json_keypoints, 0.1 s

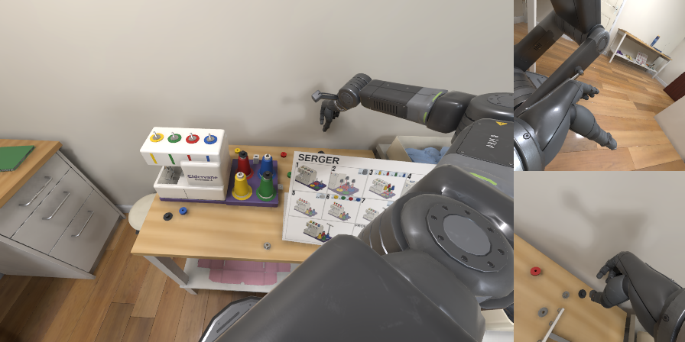R 418 -653 935, 0 0 -100, 82 -58 0, 16, tips 15 25 125, 15 68 125, 7 43 74, -10 40 66, -21 39 59. L -83 334 540, -77 44 -47, 51 86 -3, 96, tips 15 12 123, 21 -106 124, 4 -106 125, -13 -107 122, -28 -104 102. Base. Head -37 49. Camera 59 -50 1419, 51 -40 -76, -61 -80 1
{"right": {"points": [417.6, -653.6, 1055.2, 403.1, -643.0, 935.2, 432.1, -663.6, 935.2], "thumb": [15.1, 25.2, 124.7], "index": [15.2, 68.2, 125.4], "middle": [6.7, 43.3, 73.9], "ring": [-9.8, 40.2, 65.9], "little": [-21.2, 39.0, 59.3]}, "left": {"points": [9.5, 281.4, 595.6, -53.3, 383.9, 538.1, -112.1, 284.0, 541.0], "thumb": [15.0, 12.0, 123.1], "index": [21.1, -105.7, 124.2], "middle": [4.0, -106.2, 125.3], "ring": [-12.6, -106.9, 121.5], "little": [-28.2, -104.4, 102.2]}, "base": [0.0, 0.0, 0.000], "head": [-0.650, 0.851]}

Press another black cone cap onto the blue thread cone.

{"right": {"points": [412.2, -675.5, 1017.1, 399.8, -662.6, 897.2, 424.4, -688.3, 897.1], "thumb": [15.3, 25.3, 124.0], "index": [14.9, 68.5, 125.5], "middle": [6.6, 43.4, 73.8], "ring": [-9.9, 40.3, 66.1], "little": [-20.9, 38.5, 58.4]}, "left": {"points": [9.6, 281.3, 595.5, -53.2, 383.9, 538.0, -112.0, 283.9, 541.0]}, "base": [0.3, 0.0, 0.000]}
